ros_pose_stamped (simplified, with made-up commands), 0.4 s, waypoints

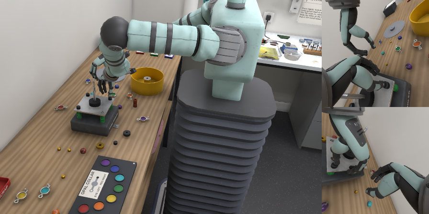R 514 -37 157, 0 0 -100, 82 57 0, 25, tips 13 21 104, 20 57 105, 5 58 105. L 466 34 125, -1 1 -100, -82 58 1, 24, tips 13 -21 105, 20 -57 105, 5 -58 105. Base. Camera 99 1081 822, 10 -82 -57, -98 -17 7
right_pose: {position: {x: 0.5144, y: -0.0370, z: 0.1570}, orientation: {x: -0.466, y: -0.885, z: 0.001, w: 0.001}}
right_gripper: {position: 0.0245}
right_thumb: {thumb_x: 0.0131, thumb_y: 0.0207, thumb_z: 0.1045}
right_index: {index_x: 0.0199, index_y: 0.0575, index_z: 0.1051}
right_middle: {middle_x: 0.0050, middle_y: 0.0581, middle_z: 0.1049}
left_pose: {position: {x: 0.4656, y: 0.0341, z: 0.1254}, orientation: {x: 0.460, y: -0.888, z: -0.006, w: 0.004}}
left_gripper: {position: 0.0242}
left_thumb: {thumb_x: 0.0127, thumb_y: -0.0209, thumb_z: 0.1045}
left_index: {index_x: 0.0197, index_y: -0.0575, index_z: 0.1049}
left_middle: {middle_x: 0.0049, middle_y: -0.0578, middle_z: 0.1055}
base: {forward: 0.0000, left: 0.0000, turn_left: 0.000}

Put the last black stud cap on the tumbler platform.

right_pose: {position: {x: 0.5140, y: -0.0370, z: 0.1580}, orientation: {x: -0.466, y: -0.885, z: 0.002, w: 0.001}}
right_gripper: {position: 0.0249}
right_thumb: {thumb_x: 0.0130, thumb_y: 0.0205, thumb_z: 0.1051}
right_index: {index_x: 0.0199, index_y: 0.0573, index_z: 0.1051}
right_middle: {middle_x: 0.0050, middle_y: 0.0581, middle_z: 0.1048}
left_pose: {position: {x: 0.4650, y: 0.0334, z: 0.1560}, orientation: {x: 0.460, y: -0.888, z: 0.000, w: 0.000}}
left_gripper: {position: 0.0238}
left_thumb: {thumb_x: 0.0126, thumb_y: -0.0209, thumb_z: 0.1049}
left_index: {index_x: 0.0196, index_y: -0.0576, index_z: 0.1049}
left_middle: {middle_x: 0.0049, middle_y: -0.0575, middle_z: 0.1053}
base: {forward: 0.0002, left: 0.0000, turn_left: 0.000}
